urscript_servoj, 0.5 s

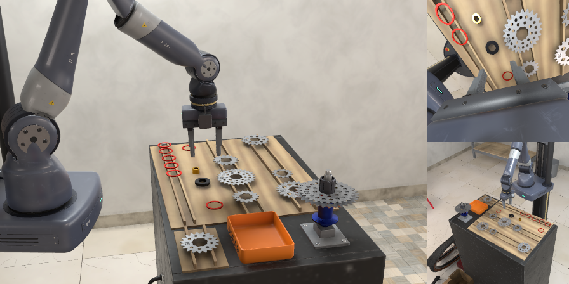R joints -26 31 96 0 52 110, 434 184 116, 1 0 -100, 99 12 1, 56. Torso joints 583. Base. Camera 508 -1065 624, -4 93 -36, 100 4 -1
servoj([-0.4596, 0.5428, 1.6719, -0.0077, 0.9139, 1.9154])
rq_move(126)
set_torso([0.583])
set_base([0.000, 0.000, 0.0000])

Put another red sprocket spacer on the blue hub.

servoj([-0.7236, 0.5485, 1.8027, -0.0005, 0.7952, 2.0536])
set_base([0.000, 0.000, 0.0002])
